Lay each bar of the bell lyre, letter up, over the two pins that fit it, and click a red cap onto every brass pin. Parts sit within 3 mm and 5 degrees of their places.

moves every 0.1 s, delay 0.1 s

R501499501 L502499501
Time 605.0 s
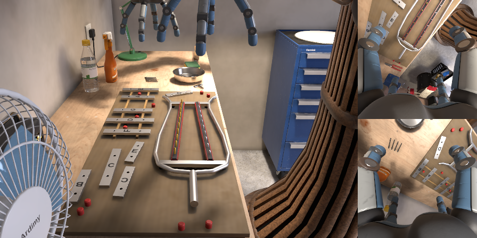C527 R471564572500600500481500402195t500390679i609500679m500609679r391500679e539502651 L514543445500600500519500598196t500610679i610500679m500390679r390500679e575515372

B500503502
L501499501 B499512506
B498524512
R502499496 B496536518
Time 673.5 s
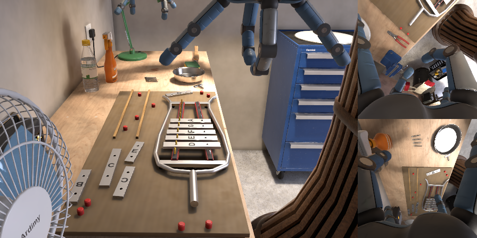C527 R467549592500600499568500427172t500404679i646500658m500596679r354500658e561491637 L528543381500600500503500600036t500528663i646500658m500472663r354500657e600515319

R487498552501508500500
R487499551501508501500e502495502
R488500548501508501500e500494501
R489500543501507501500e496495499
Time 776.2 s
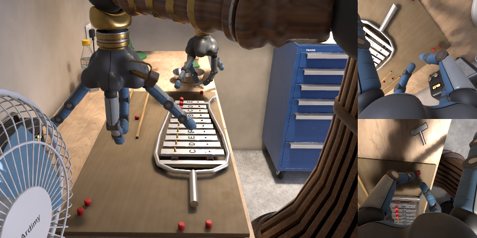C527 R522611556500600500575500434023t500479679i646500658m500521679r354500657e585522637 L467583400500600500497500400023t500521679i646500657m500479679r357500660e552514338

R502514501
R502516501
R502515501
R501511500
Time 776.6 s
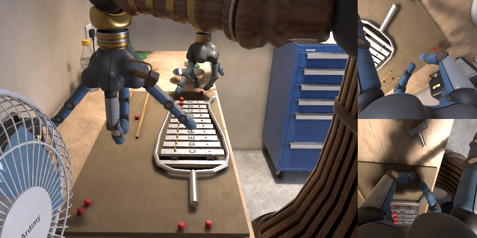C527 R523617557500600500574500433023t500479679i646500658m500521679r354500657e587525636 L467583400500600500497500400023t500521679i646500657m500479679r357500660e552514338

R501508500
R501505500
R501503500
Rt500499500
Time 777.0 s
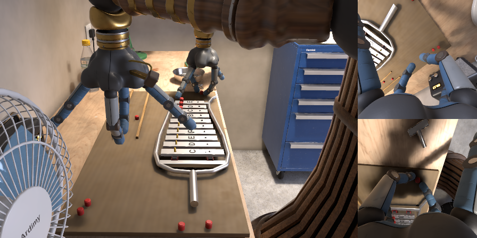C527 R523620557499600500574501433022t500480679i646500658m500521679r354500657e587526636 L467583400500600500497500400023t500521679i646500657m500479679r357500660e552514338

Rt500499500
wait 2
Rt500504500m500496500
hold
Rt500505500m500495500
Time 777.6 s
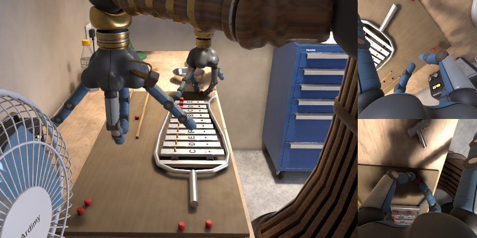C527 R523620557499600500574501433019t500481679i646500658m500520679r354500657e587526636 L467583400500600500497500400023t500521679i646500657m500479679r357500660e552514338

Rt500505500m500495500
Rt500505500m500495500
Rt500505500m500494500
Rt500501499m499498499
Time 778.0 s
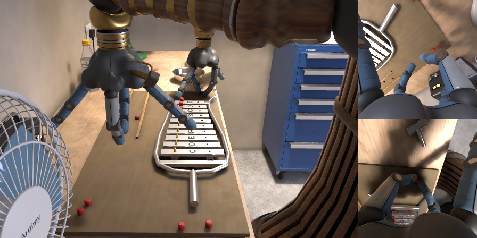C527 R523620556500600500574500433011t500486680i646500658m501517680r354500657e587526636 L467583400500600501497501400023t500521679i646500657m500479679r357500660e552514338

Rt500503497i498500501m499494496r503500503
Ri496500504r506500505
R500501502t500503499i494500505m500493497r508500506
R500498502i492500506r508500506
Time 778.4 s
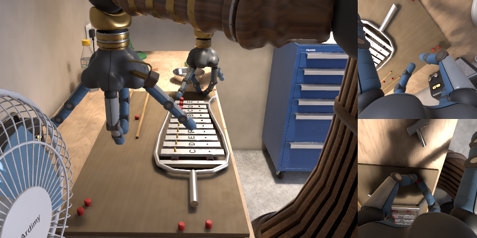C527 R523620556500600500574500433010t500487678i642500661m500517679r360500662e587526636 L467583400500600501497501400023t500521679i646500657m500479679r357500660e552514338

R500493501r506500505
R500485498t500504498i495500504r505500504
R500478494i496500503m500495498r504500503
R497475484
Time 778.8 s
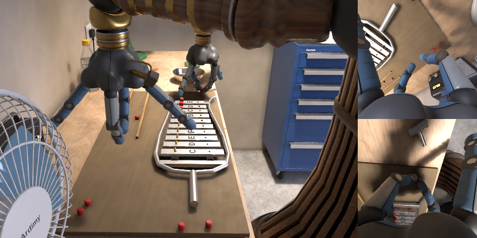C527 R522615556499600500574501433010t500486679i634500667m500516679r367500667e585524637 L467583400500600500497500400023t500521679i646500657m500479679r357500660e552514338

R492476472
R488480462
R486484455
R485488451
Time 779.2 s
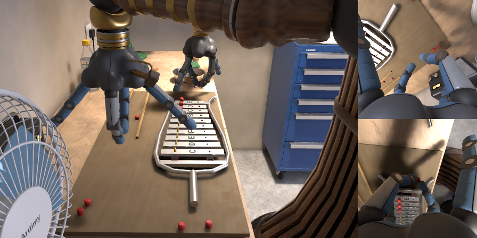C527 R517606540500600500574500433010t500487679i633500668m500516679r367500668e571526629 L467583400500600500497500400023t500521679i646500657m500479679r357500660e552514338

R485491451
R486494451
R485495451
R485497451
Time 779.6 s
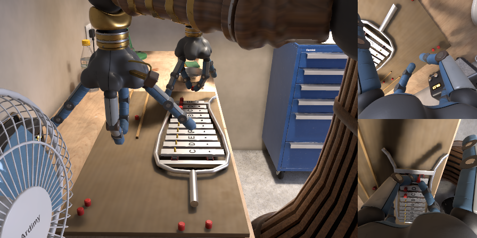C527 R510603519500600501574500433010t500487679i632500668m500516679r368500668e553531613 L467583400500600500497500400023t500521679i646500657m500479679r357500660e552514338

R485500452
R486502454
R488503459
R490505466
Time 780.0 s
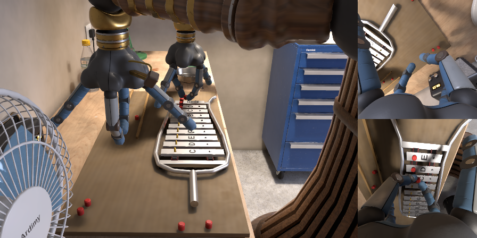C527 R503604498500600501574500433010t500487679i632500668m500516679r368500668e540533595 L467583400500600500497500400023t500521679i646500657m500479679r357500660e552514338

R492506473
R494507482
R497507490
R499505496
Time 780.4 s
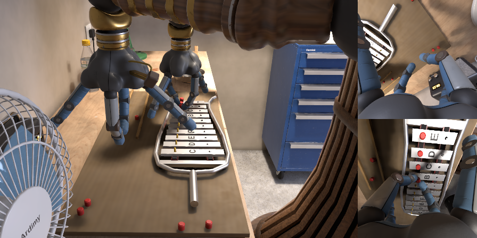C527 R500607489500600501574500433010t500487679i632500668m500516679r368500668e535535587 L467583400500600501497501400023t500521679i646500657m500479679r357500660e552514338

R500502500
hold
hold
hold
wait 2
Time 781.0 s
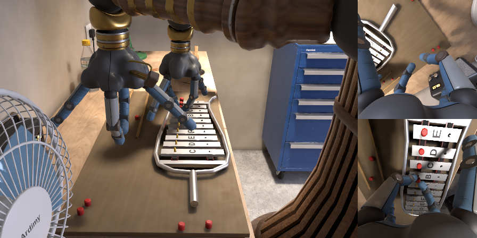C527 R499607489500600500574501433010t500487679i632500668m500516679r368500668e536535587 L467583400500600501497501400023t500521679i646500657m500479679r357500660e552514338

R501500502
hold
hold
R501499501
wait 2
R501498502
R501499502
R501502501
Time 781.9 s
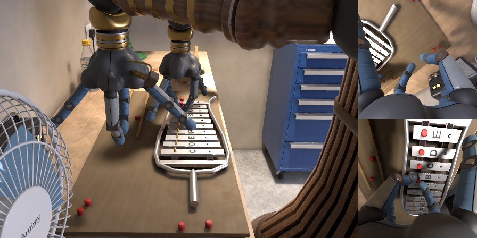C527 R499607489500600500574501433010t500487679i632500668m500516679r368500668e536535587 L467583400500600501497501400023t500521679i646500657m500479679r357500660e552514338

R501504501
R501504501
R501504501
R501504501
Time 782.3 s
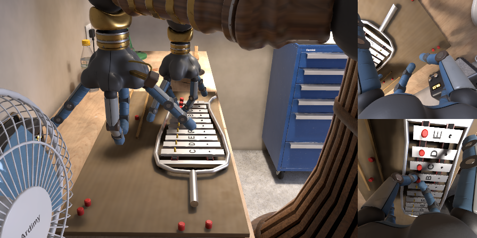C527 R499609489500600500574501433010t500487679i632500668m500516679r368500668e536536587 L467583400500600501497501400023t500521679i646500657m500479679r357500660e552514338

R501504501
hold
hold
hold
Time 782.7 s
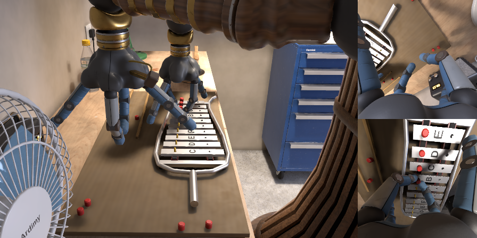C527 R499610489500600500574500433009t500487679i632500668m500516679r368500668e536536587 L467583400500600501497501400023t500521679i646500657m500479679r357500660e552514338

R501497501
R501495501
R501493501
R501493501
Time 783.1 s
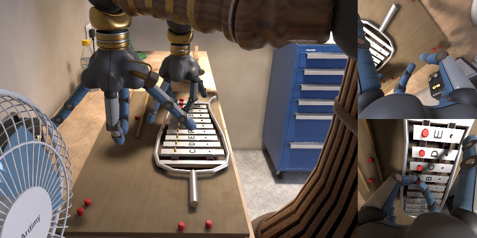C527 R499609489500600500574501433009t500487679i632500668m500516679r368500668e536536587 L467583400500600501497501400023t500521679i646500657m500479679r357500660e552514338

hold
hold
hold
R502500501500499499500
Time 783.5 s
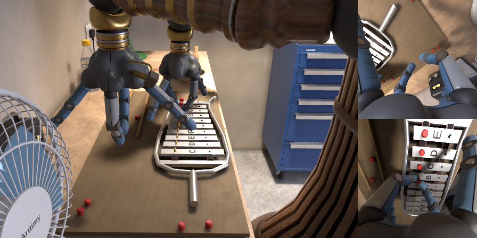C527 R499608489500600500574500433009t500487679i632500668m500516679r368500668e536536587 L467583400500600501497501400023t500521679i646500657m500479679r357500660e552514338

R502501501
R501502502
R501503502
R501504501i499500500m501494497r501500501
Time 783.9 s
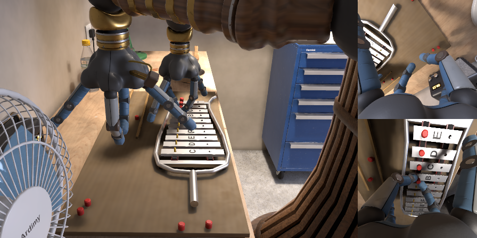C527 R499609489501600500575500434009t500487679i632500668m500516679r368500668e536536587 L467583400500600501497501400023t500521679i646500657m500479679r357500660e552514338

R501505501
R501505501
R501504501
hold
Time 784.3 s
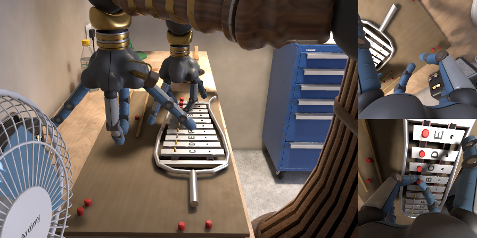C527 R499611489501600500575500434009t500487679i631500668m501516679r368500669e537537587 L467583400500600501497501400023t500521679i646500657m500479679r357500660e552514338

hold
hold
R501497501
R501494501
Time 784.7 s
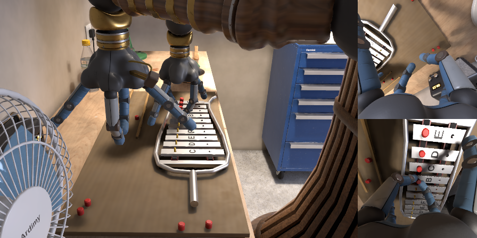C527 R499611489501600500575500434009t500487679i631500668m501516679r368500669e536537587 L467583400500600501497501400023t500521679i646500657m500479679r357500660e552514338

R501492501t500503499m499494497r499500499
R501492501
hold
hold
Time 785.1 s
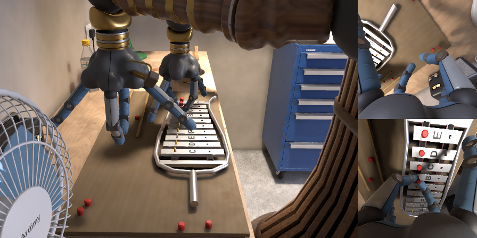C527 R499608489500600500575500434009t500487679i631500668m500516679r368500668e536536587 L467583400500600501497501400023t500521679i646500657m500479679r357500660e552514338

hold
R501500501
R501501501500501501500
R501502501
R501503501
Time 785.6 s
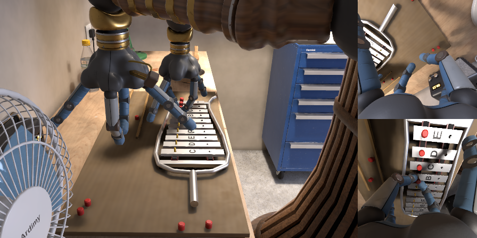C527 R499609489500600500574500433009t500487679i631500668m500516679r368500668e536536587 L467583400500600501497501400023t500521679i646500657m500479679r357500660e552514338

R501504500
R501505500
R501505501
R501504501
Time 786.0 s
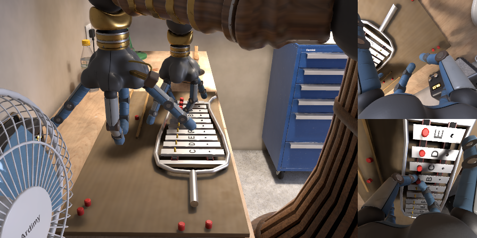C527 R499611489500600500574500433009t500487679i631500668m500516679r368500668e537537586 L467583400500600501497501400023t500521679i646500657m500479679r357500660e552514338

R501502502
hold
hold
Rt500502499m500496498r501500500
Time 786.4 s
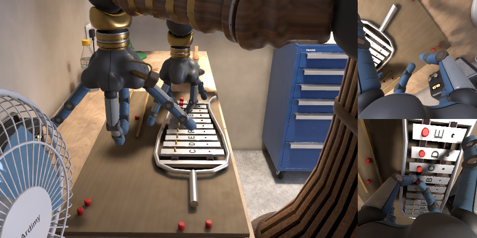C527 R499612489500600500574500433009t500487679i631500668m500516679r368500668e537537586 L467583400500600501497501400023t500521679i646500657m500479679r357500660e552514338

Rt500501499m500499499
Rt500499500m500501500r499500500
Rt500498500m500501500r499500500
Rt500498500m500502500
Rt500497500m500503500
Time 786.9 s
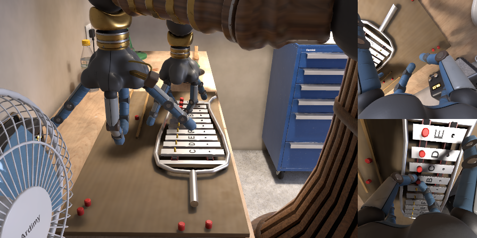C527 R499612489500600500574500433012t500486679i631500668m500517679r367500668e537537587 L467583400500600501497501400023t500521679i646500657m500479679r357500660e552514338

Rt500492500i503500498m500506500r498500498
R501500501t500491500i508500494m500507500r492500494
Rt500492500i510500493r490500492
Ri508500494m500505501r491500493
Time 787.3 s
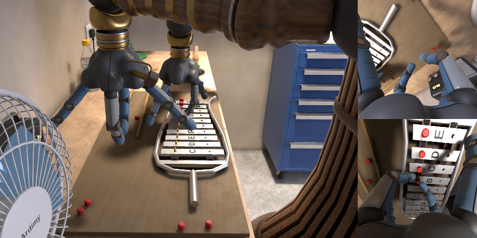C527 R499612489500600500574500433026t500477678i638500663m500523678r361500663e537537586 L467583400500600501497501400023t500521679i646500657m500479679r357500660e552514338

Rt500501500i507500495m500499500r493500495
Rt500504499i500500501m500496499r501500501
Rt500504499i494500505r505500504
Ri495500504
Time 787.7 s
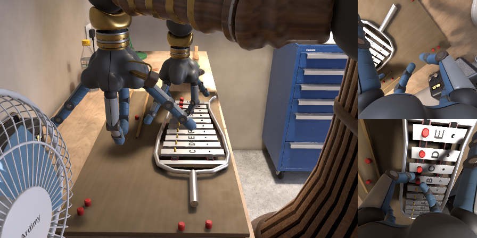C527 R499612489500600500574500433021t500479678i641500662m500520677r361500663e537537586 L467583400500600501497501400023t500521679i646500657m500479679r357500660e552514338

Ri496500503
Rt500499501i507500494m500501501r490500492
R501498501t500501500i503500497m500499500r492500493
R501494501i498500501m500498499r495500496
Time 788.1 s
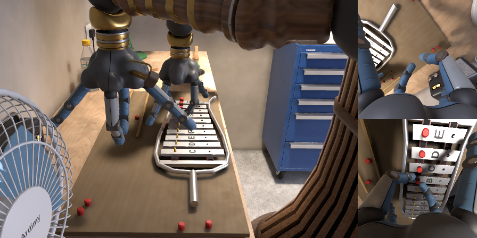C527 R499612489500600500574500433021t500479678i642500661m500520678r360500663e537537586 L467583400500600501497501400023t500521679i646500657m500479679r357500660e552514338

R500488501500501500500i493500505r500500499
R493483502501505499500t500499501i505500496m500502501r492500493
R483481505502511498500t500498501m500503502
R469485508503521497500
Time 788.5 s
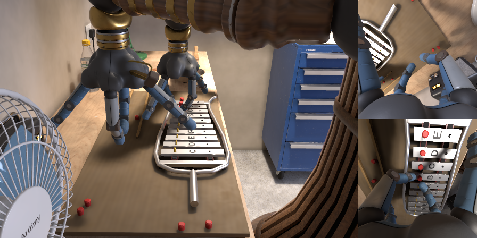C527 R495605490501600502568501427021t500479678i643500660m500520678r356500660e535535585 L467583400500600501497501400023t500521679i646500657m500479679r357500660e552514338

R458490510503528495500r498500498
R451495512503532494500i501500499
R450499514503534494500e485492479
R455503513502531495500e486492480
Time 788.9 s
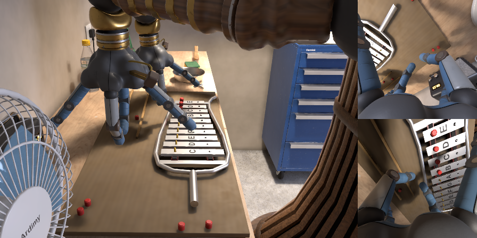C527 R475603495512599504528500404023t500479679i645500658m500521679r355500658e529533577 L467583400500600500497500400023t500521679i646500657m500479679r357500660e552514338

R460506511501527496500e489493480
R469509509500521497500
R477511507500516499500
R487511505500510500500
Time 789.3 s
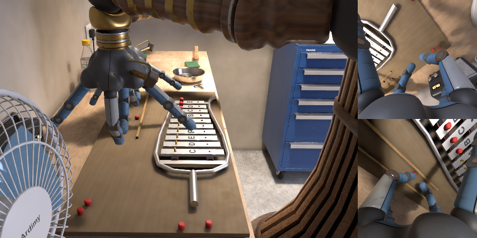C527 R461607499519598499494500400023t500479679i646500658m500521679r354500658e525531570 L467583400500600501497501400023t500521679i646500657m500479679r357500660e552514338

R495509503500504501500
R499505502500501501500
hold
hold
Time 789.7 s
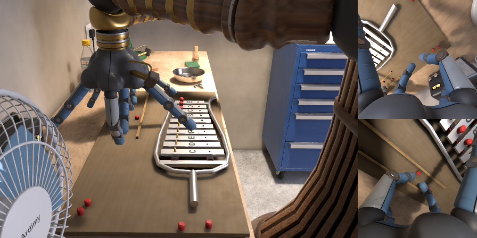C527 R459610499520598498490500401023t500479679i646500658m500521679r354500658e525531569 L467583400500600501497501400023t500521679i646500657m500479679r357500660e552514338

R504503501
R507507500500500501500
R508511500
R507514501
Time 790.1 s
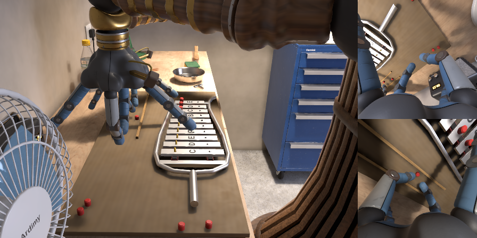C527 R461613499519598498490500401023t500479679i646500658m500521679r354500658e527533569 L467583400500600501497501400023t500521679i646500657m500479679r357500660e552514338

R506515501
R504514501
R502510500
R501507500
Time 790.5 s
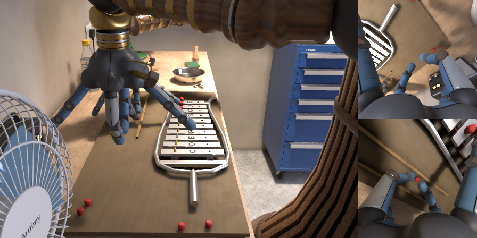C527 R462619499519598499490500400023t500479679i646500658m500521679r354500658e528536568 L467583400500600501497501400023t500521679i646500657m500479679r357500660e552514338

R501505501
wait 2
R502501501
hold
Rt500504500m500496500
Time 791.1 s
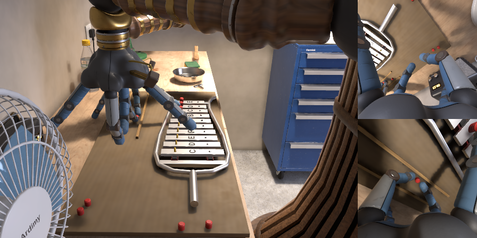C527 R462620499518598498490500400023t500479679i646500658m500521679r354500658e528537568 L467583400500600501497501400023t500521679i646500657m500479679r357500660e552514338

hold
Rt500505500m500495500
Rt500505500m500495500
Rt500505500m500494500
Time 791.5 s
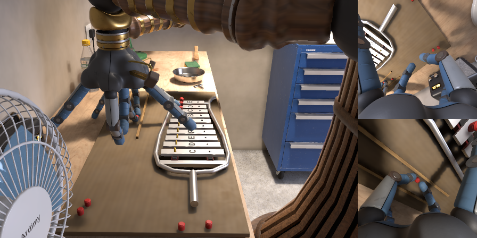C527 R462620498518598498490500400014t500484679i646500658m500518680r354500658e528537568 L467583400500600501497501400023t500521679i646500657m500479679r357500660e552514338

Rt500505500m500494499
Rt500501500m500495499
Rt500503498i498500502m500493496r502500502
R502502503i494500505r506500505
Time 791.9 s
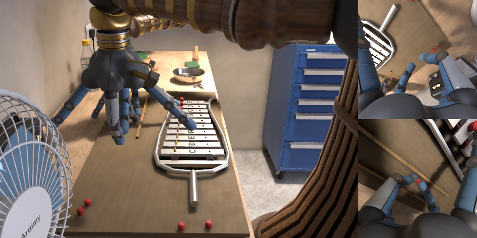C527 R462620498518598498490500400011t500487679i645500658m500517680r355500658e528537568 L467583400500600501497501400023t500521679i646500657m500479679r357500660e552514338

Rt500504498i492500506m500492496
R502498502i492500506r505500504
R502493502i494500505r506500504
R503485500500501500500i495500504r506500504e496493503
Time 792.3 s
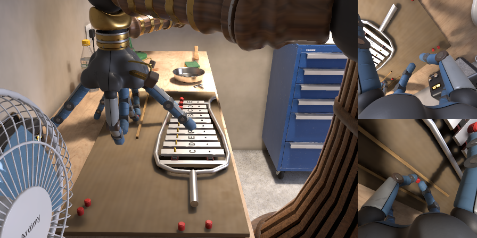C527 R462619499519598498490500401010t500487679i636500665m500516680r362500664e529536568 L467583400500600501497501400023t500521679i646500657m500479679r357500660e552514338

R507477498500503500500i496500503r506500504e497493506
R515474494500507500500e501498507
R525475489500511500500
R533480486500515500500
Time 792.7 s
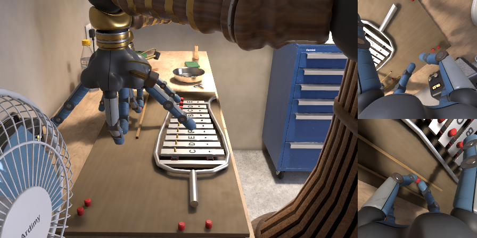C527 R468609496517598496480500402010t500487679i633500668m500516679r367500668e530536573 L467583400500600501497501400023t500521679i646500657m500479679r357500660e552514338

R537486484500517499500
R538491483499518499500
R538495483499518499500
R536498484500517499500e516518498
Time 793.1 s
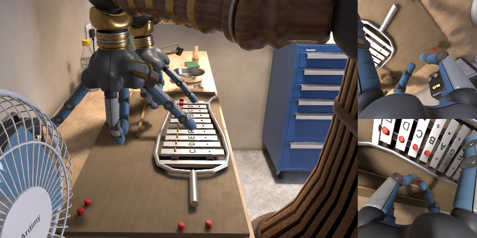C527 R484604488516598491454499411010t500487679i633500668m500516679r368500668e539546575 L467583400500600501497501400023t500521679i646500657m500479679r357500660e552514338

R532501485500515499500e514516497
R528502487500513499500e514515496
R523504490500510500500
R517505493500507500500
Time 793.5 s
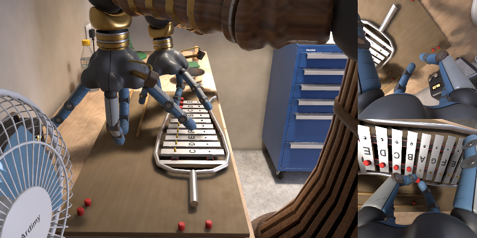C527 R496605481513598489437500422010t500487679i633500668m500516679r368500668e546553574 L467583400500600501497501400023t500521679i646500657m500479679r357500660e552514338

R512506496499505499500i499500501m500494498r501500501
R506504499
R503502500
hold
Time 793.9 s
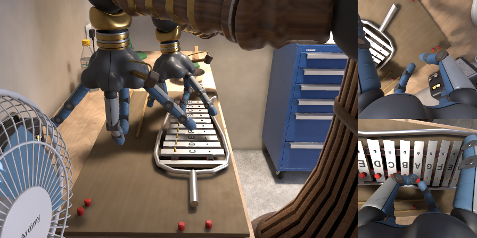C527 R499607480514598487434500425010t500487679i632500669m500516680r368500669e548556573 L467583400500600501497501400023t500521679i646500657m500479679r357500660e552514338

R501500501500500500500
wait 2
R502498501
R502499502501500500500
R502502502
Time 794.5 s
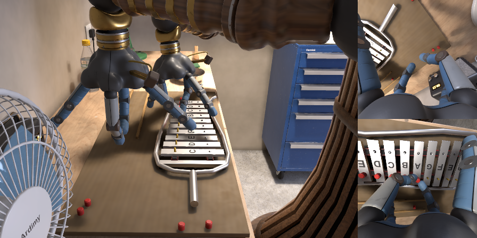C527 R499607480514598487434500425010t500487679i632500669m500516680r369500669e548556573 L467583400500600501497501400023t500521679i646500657m500479679r357500660e552514338

R501504501
R501504501
R501504501
R501504501
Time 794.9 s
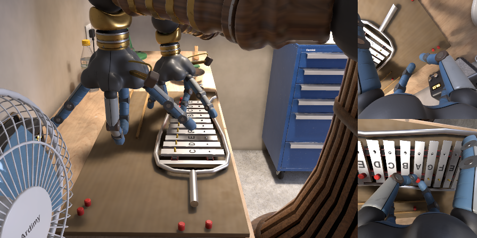C527 R499609480514598488434501425010t500487679i632500669m500516680r369500669e549556573 L467583400500600501497501400023t500521679i646500657m500479679r357500660e552514338

R502503501
hold
hold
hold
